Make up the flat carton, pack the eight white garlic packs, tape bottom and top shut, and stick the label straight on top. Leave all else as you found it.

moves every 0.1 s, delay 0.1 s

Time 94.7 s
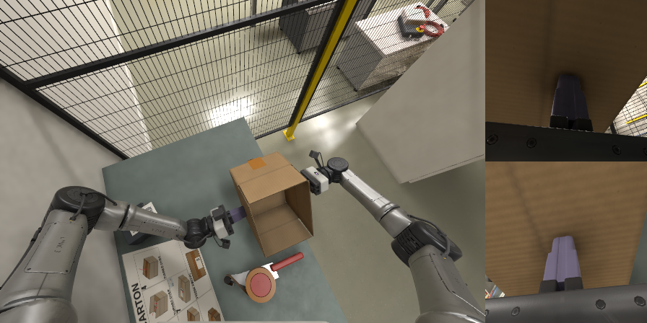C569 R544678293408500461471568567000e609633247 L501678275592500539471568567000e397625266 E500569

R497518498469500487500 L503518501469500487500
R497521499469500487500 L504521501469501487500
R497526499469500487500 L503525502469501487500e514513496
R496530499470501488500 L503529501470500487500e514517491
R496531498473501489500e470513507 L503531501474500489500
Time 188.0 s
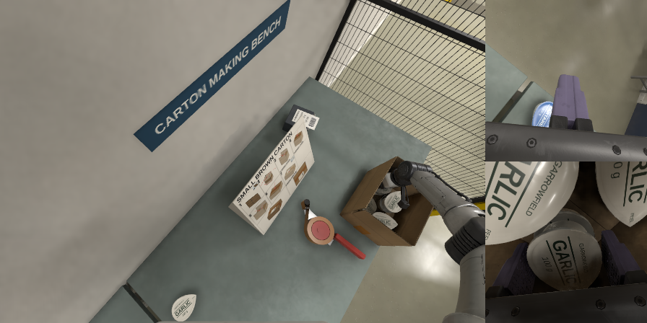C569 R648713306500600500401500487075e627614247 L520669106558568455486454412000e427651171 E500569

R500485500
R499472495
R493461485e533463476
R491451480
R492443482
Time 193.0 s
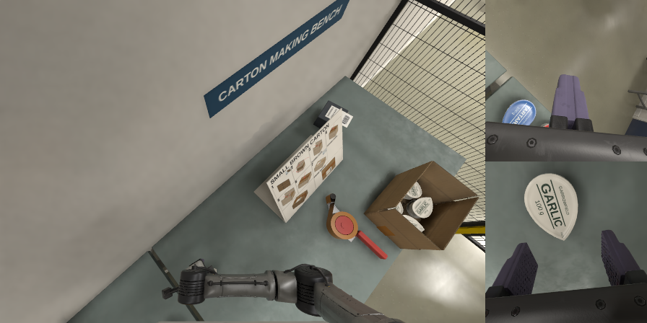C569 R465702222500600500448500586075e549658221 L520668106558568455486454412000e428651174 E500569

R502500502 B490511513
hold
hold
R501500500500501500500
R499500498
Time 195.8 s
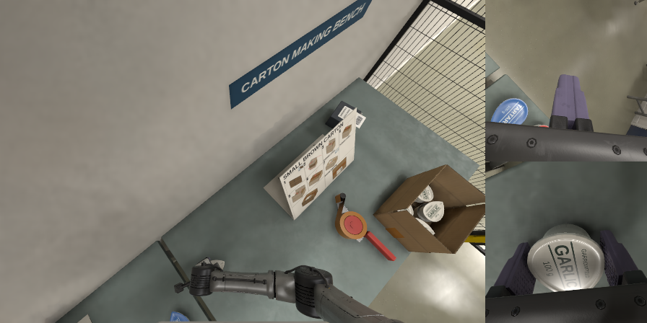C569 R467723222500600500446500584069e547658219 L520668106558568455486454412000e427651171 E500569

hold
R501499500
R501490500
R502478501
R509462503500499500497e515500506
R521452507500497500496e526499511
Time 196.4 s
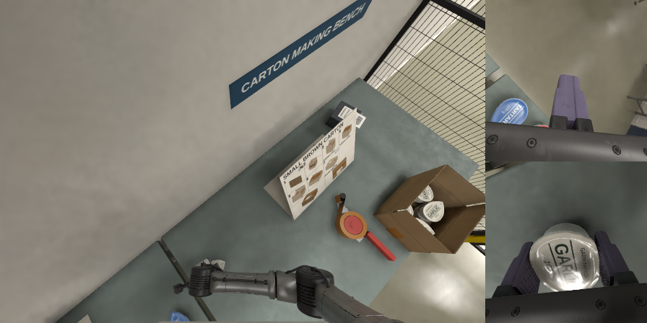C569 R468717223500600500446500584062e550658220 L520668106558568455486454412000e427651171 E500569

R539458512500495500509e540498514
R554473516500493499500e552496516
R548486514500494499500e546495513
R525493508
hold
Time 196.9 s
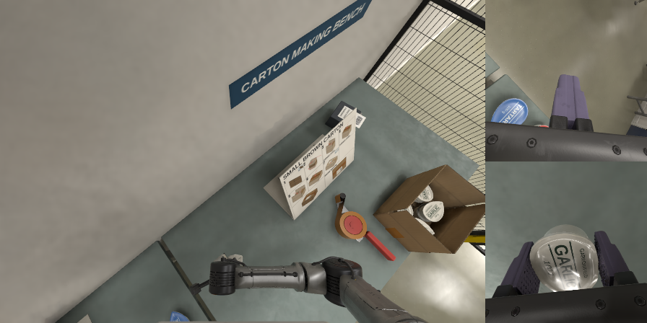C569 R488701229500600500439500579062e570657226 L521668106558568455486455412000e426651171 E500569

hold
hold
hold
hold
R520495506500497500500
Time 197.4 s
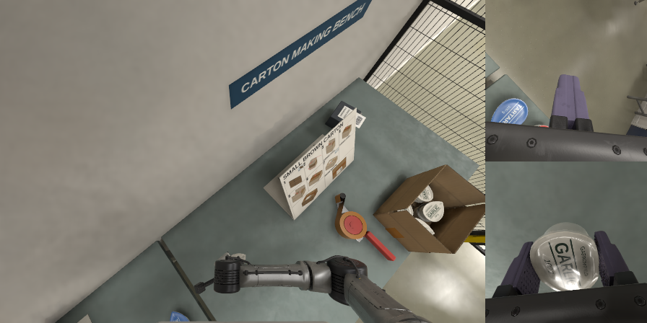C569 R488701229500600500439500579062e570657226 L520668106558568455486454412000e427651171 E500569

R541491513500494500500
R558488518500493499500e556483514
R561487519500492500500e560477515
R562486519500492500500e562472512
R563486518500492500500e561467508
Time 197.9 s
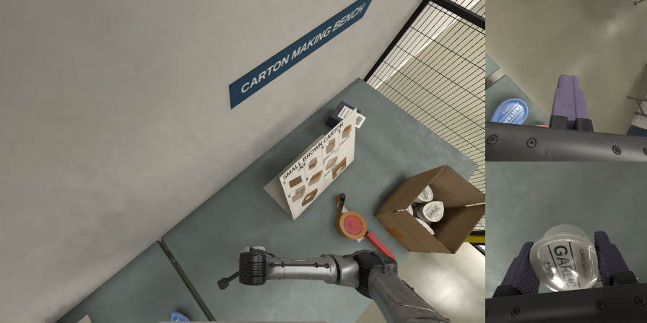C569 R512695236500600500430500572062e597647231 L520668106558568455486454412000e427651171 E500569

R563486519500492499500e559461506
R562486519500492499500e557457503
R563486519500492500500e555452499
R563486518500491500500e553448496
R563486519500491500500
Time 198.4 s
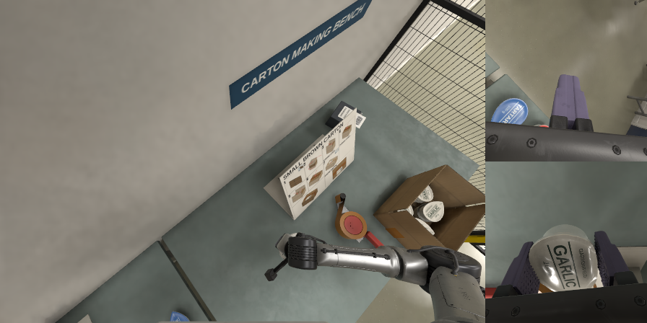C569 R541689244500600500422500562062e621630232 L520669106558568455486454412000e427651171 E500569

R562486519500492500500
R563486519500492500500
R563486518500492499500
R563486519500492499500
R562486519500492500500
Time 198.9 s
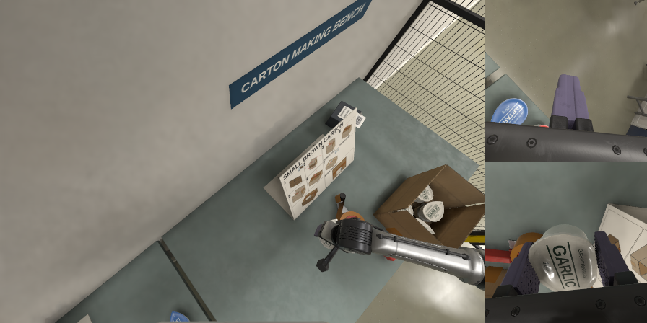C569 R577681255500600500412500548062e644596224 L520668106558568455486454412000e427651171 E500569

R563485519500492500500
R563485518500492500500
R563486519500492500500
R563487519500492500500
R563488519500491499500
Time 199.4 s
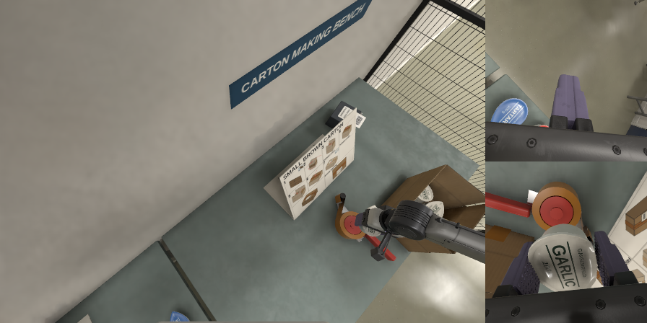C569 R610674265500600500406500535062e650575215 L520668106558568455486454412000e427651171 E500569

R563489519500491499500
R564491519500491500500
R564493519500491500500
R564495519500491500500
R563497519500492499500
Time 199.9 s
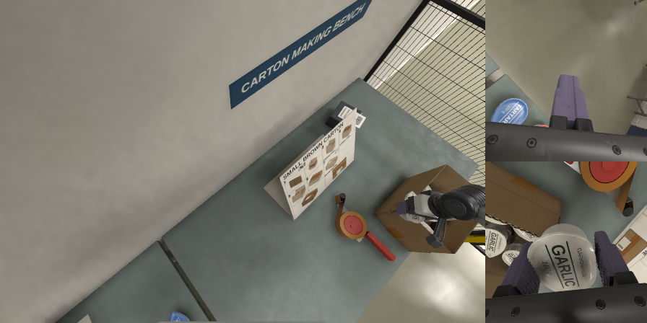C569 R643669274500600500402500520062e651570213 L520668106558568455486454412000e427651171 E500569

R564498519500492499500
R562502518500491500500
R552518515500492500500
R538537511500494499500e491536530
R519555506
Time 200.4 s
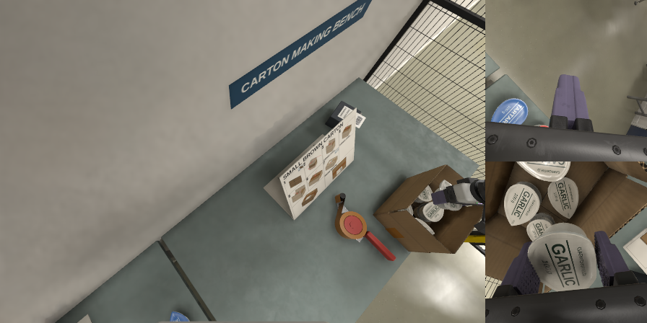C569 R673673283499600500400499507062e648582222 L521668106558568455486455412000e427651171 E500569

R505561502
R489560495
R479552491
R481545491
R489540494
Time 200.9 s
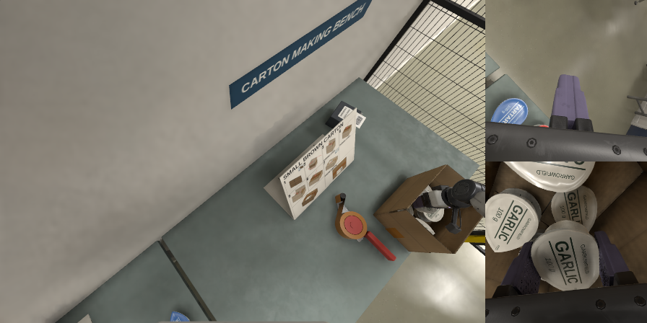C569 R672701282500600500400500505062e641601231 L520668106558568455486454412000e427651171 E500569

R495530498
R498519500
R500509500
hold
hold
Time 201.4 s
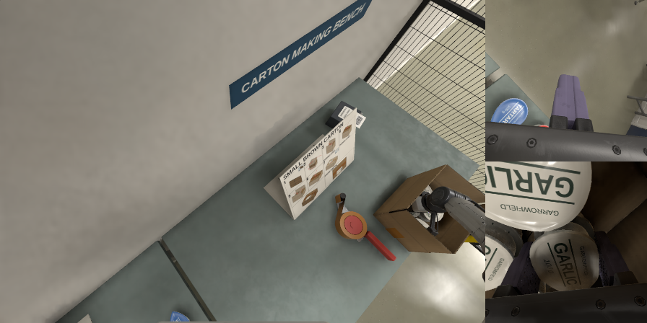C569 R670712281500600500400500505062e636609234 L520668106558568455486454412000e427651171 E500569

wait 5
R500500500500500500513
hold
hold
hold
hold
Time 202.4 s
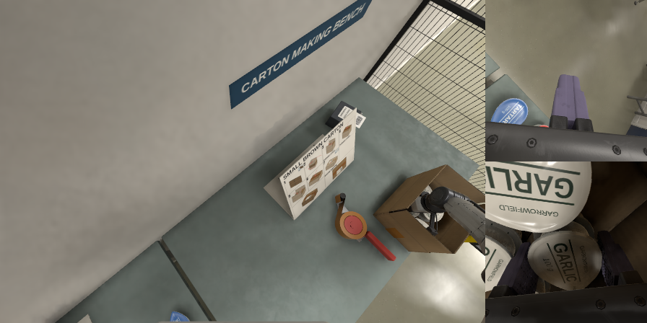C569 R670712281500600500400500505075e636609234 L520669106558568455486454412000e427651171 E500569

hold
R500497500
R500488500
R503476501
R512463505
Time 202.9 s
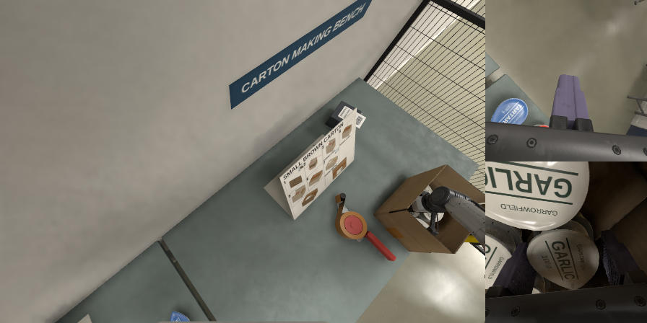C569 R669711281500600500400500505075e637607233 L520669106558568455486454412000e427651171 E500569

R519452509
R518442509
R508437505500499501500
R490441500498494500500
R471452498496487500500
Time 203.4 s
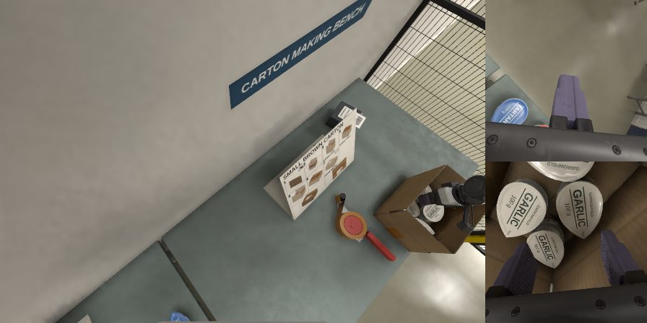C569 R676682284500600500400500504075e647585224 L520669106558568455486454412000e427651171 E500569

R452473496494479499500
R439491495492474499500
R432501494491471499500
R432502495491470499500
R432501495492470499500e497508511
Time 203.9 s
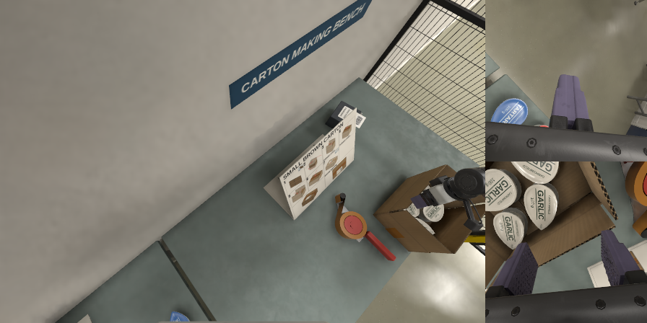C569 R652672282505599490405501468075e649579220 L520669106558568455486454412000e427651171 E500569

R432501495492471499500e495512517
R433500495491471498500
R434501495491471498500
R434501495491471499500
R434501495491471499500
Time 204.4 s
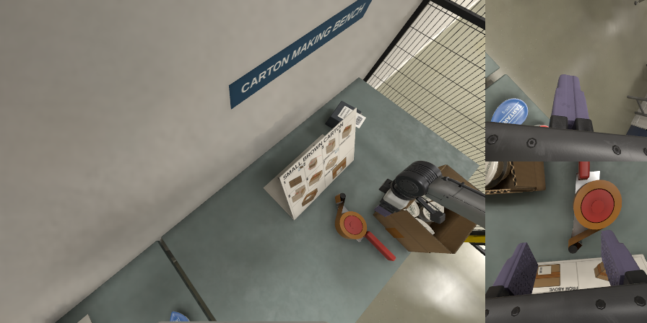C569 R614672279518596480439495421075e645589231 L520669106558568455486454412000e427651171 E500569

R434500496492471498500
R434500496492471498500e474530539
R435500496492472498500
R440500497492474499500
R453500497494480499500
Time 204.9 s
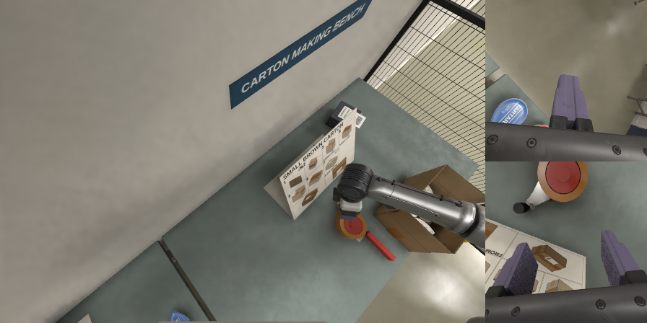C569 R580672277532592479485483403075e631605250 L520669106558568455486454412000e427651171 E500569

R469500498496487499500
R486500499498493499500
hold
hold
hold
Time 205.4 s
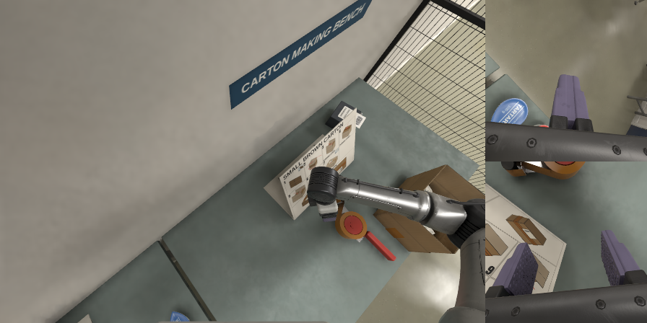C569 R569672277537591480502478402075e625609255 L520669106558568455486454412000e427651171 E500569

hold
R500499500 L500499500
R500495500e501494501 L500494500e500495500
R500487500e500485501 L500487500e500487500
R500478500e501478500 L500479500e500479499
R500473500e501476500 L500474500e500477498
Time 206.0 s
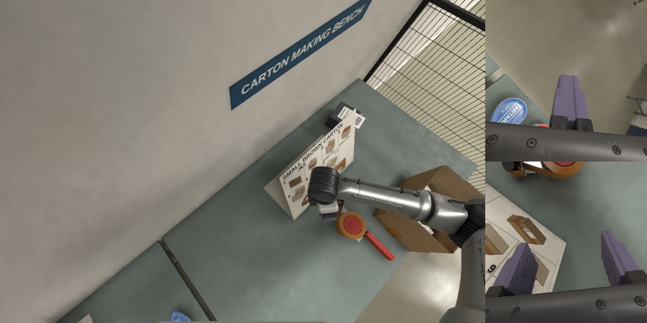C569 R569671277536591480502478402075e625608256 L520668106558568455486454412000e427651171 E500569

R500473500e501477500 L500473500e500478498
R500477500e501478500 L500476500e500479499
R500479500e500479500 L500479500e500479500
R500480500e500479500 L500480500e500479500
R500484500e499481499 L500484500e500480502
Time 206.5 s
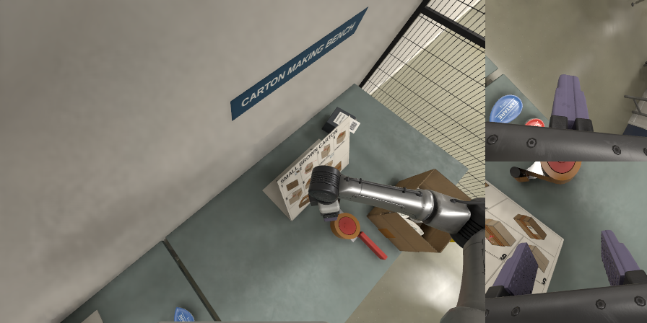C569 R569669277536591480502478402075e626606256 L520667106558568455486454412000e427650171 E500569

Re499488499 L500492500e500486503
hold
hold
R500499500
hold
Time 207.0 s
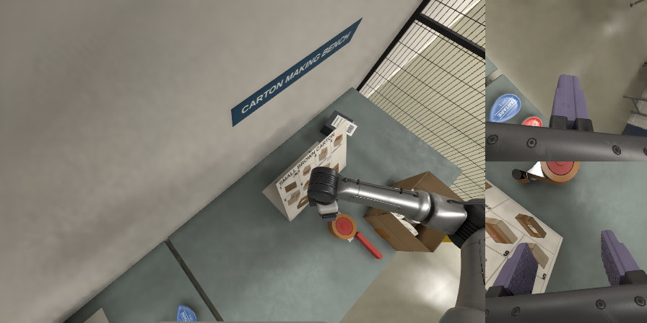C569 R569672277536591480502478402075e625608256 L520669106558568455486454412000e427651171 E500569

hold
B502499497
B504496490
B507491482
B511487474
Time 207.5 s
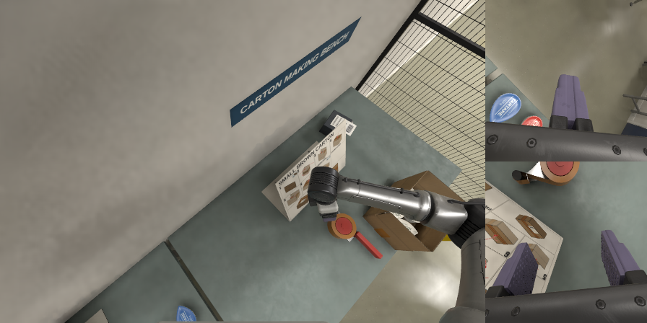C569 R569672277536591480502478402075e626608255 L520669106558568455486454412000e427651172 E500569

B515484466
B518481459
B522477452
B527474446
B532472439
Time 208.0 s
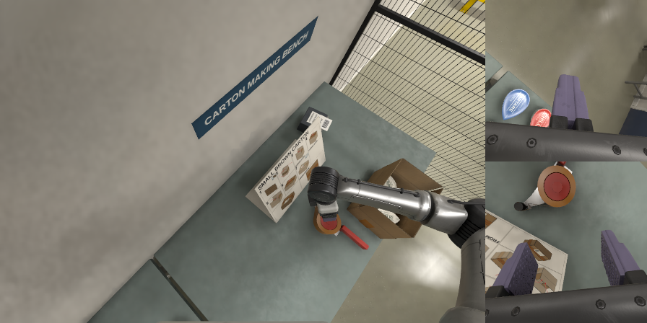C569 R569672276536591480502478402075e625608256 L520668106558568455486454412000e427651171 E500569

B537470434
B541469429
B546469425
B552469420
B556471417
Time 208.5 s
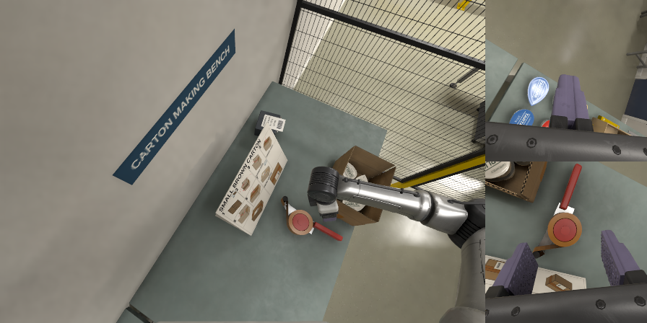C569 R569671277536591480502478402075e625608256 L520668106558568455486454412000e427651171 E500569

B560473415
B563476413
B566479413
B567484413
B567489413
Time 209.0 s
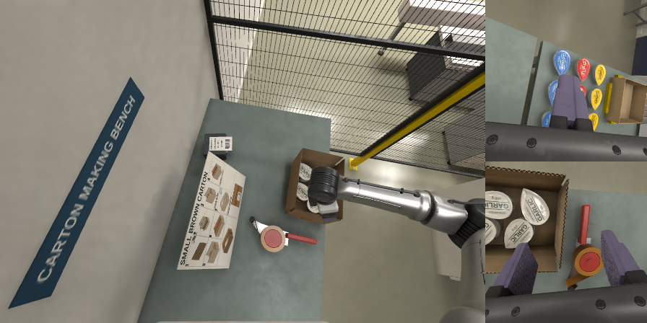C569 R569671277536591480502478402075e625608256 L520668106558568455486455412000e427651171 E500569

B566493414
B565496417
B562501420
B557505423
B552507427
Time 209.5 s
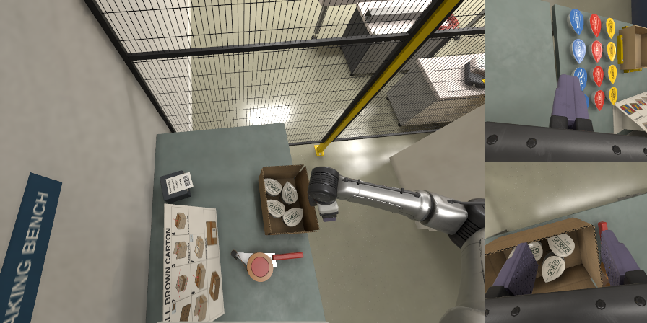C569 R569671277536591481502479402075e626608255 L520669106558568455486455412000e425651176 E500569

B548509432
B543510437
B537511443
B532511449
B527511456
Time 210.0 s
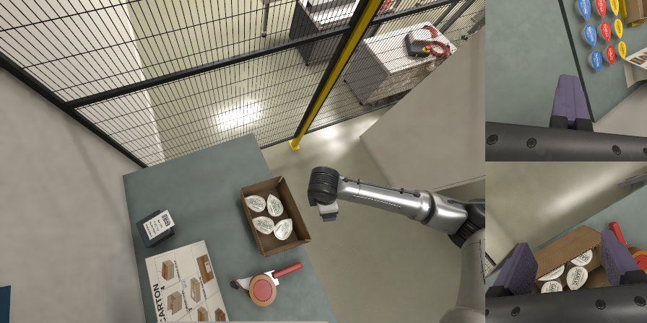C569 R569671277536591480502478402075e626608255 L520669106558568455486455412000e426651174 E500569

B522509463
B516508471
B511506479
B507504487
hold
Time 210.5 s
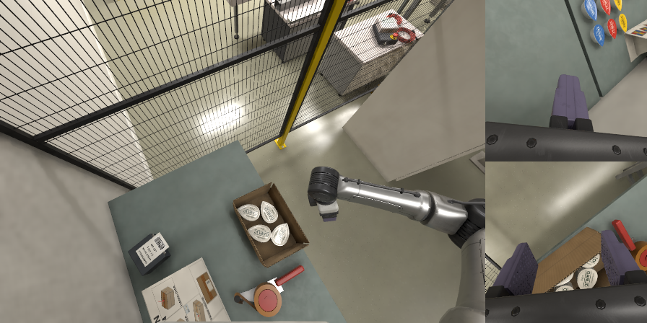C569 R569672277536591480502478402075e625608255 L520668106558568455486454412000e426651172 E500569

hold
hold
hold
hold
R500500500500500500460 L497502509501501501540
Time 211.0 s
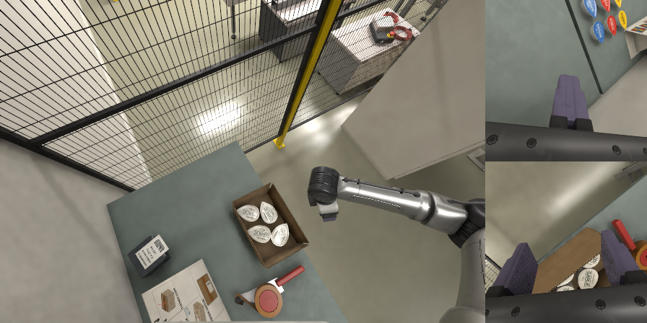C569 R569671277536591480502478402075e625608256 L520668106558568455486454412000e427651171 E500569

R500500500500500500460 L494505521503503503540
R500500501500500500460 L490510539505505505540
L488513551507506506540e495512538
R500500500500500500460 L485515559508507507540e495512545
R500500500500500500460 L484515561509508507540e494509547
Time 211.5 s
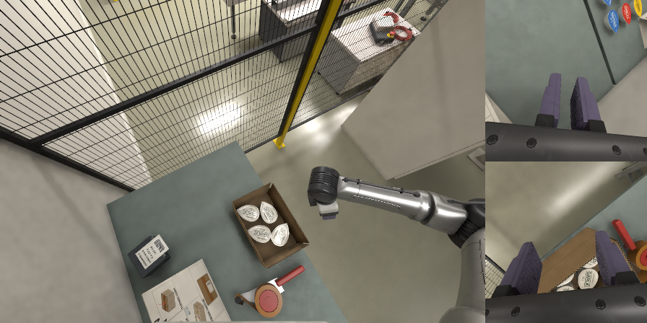C569 R569671277536591480502478402055e625608256 L516673123550575457482461410025e424656186 E500569

R500500500500500500460 L484515562509508508540e494506547
R500500500500500500460 L484516563509507508540e494504547
L484515563508507508540e494502548
L483515562508508508538e494499548
L484515562509508508500e494496548
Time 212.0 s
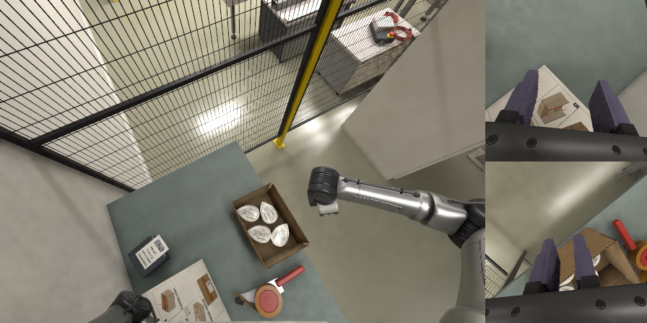C569 R569672277536591480502478402010e625608256 L507680155533587464474471408070e421657211 E500569

L484515562509508507500e493494547
L484515563509508507500e493492546
L484515563509507508500e493489545
L484515563509507508500
R500501499 L485514563508506508500
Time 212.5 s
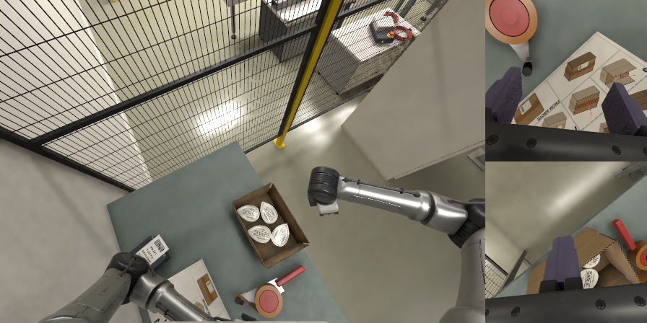C569 R569671277536591480502478402000e625608256 L500687185518595473465481408094e418654230 E500569

R497504492501498503500 L488512563507499508500
R493509482501494505500 L494509561506489507500
R488517466502490509500 L503505552503477504500
R484523454504487513500 L509501542500468502500
R482526447504485515500 L514498533499464500500
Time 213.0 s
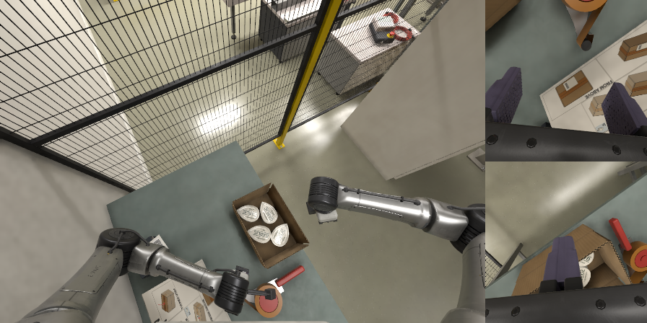C569 R565677267529595486513482403000e628611249 L496693218509598485484487402094e412648243 E500569

R481526446504484516500 L516496532499464500500e502505491
R480526447504484516500 L513496541500467501500e505503498
R482524449504485515500 L510497553501471502500e507499507
R485518460503488512500 L504499561502481504500
R490512473502492508500 L499501564503491505500
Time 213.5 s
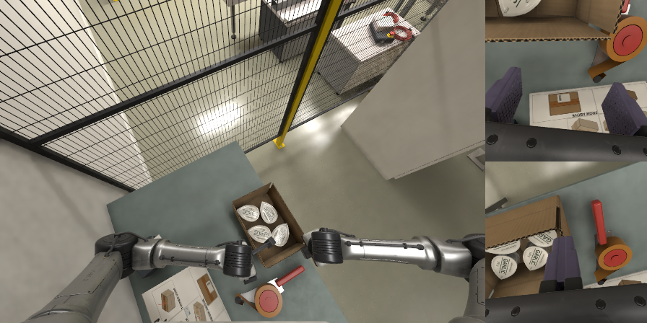C569 R556690240505600498543496410000e630617236 L503691240514599491541486410094e415648245 E500569

R495506488 L497501566504497506500
R499502496501499501500 L496501565504498506500
L496501563504499506500
L495501560503499506500
R500500500 L497500547502500504500
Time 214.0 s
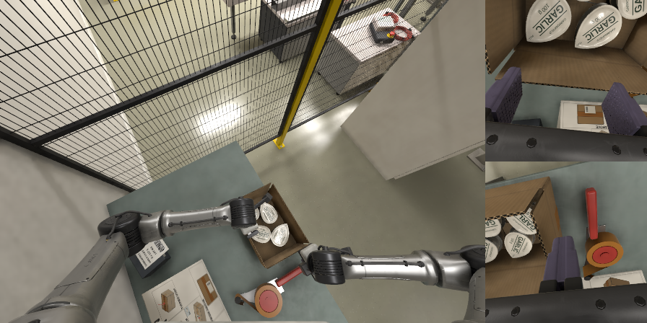C569 R554692235500600500547500412000e631618234 L501692271505600497547496412094e419643256 E500569

L498500531502500503500
L499501514
hold
L499500501
hold
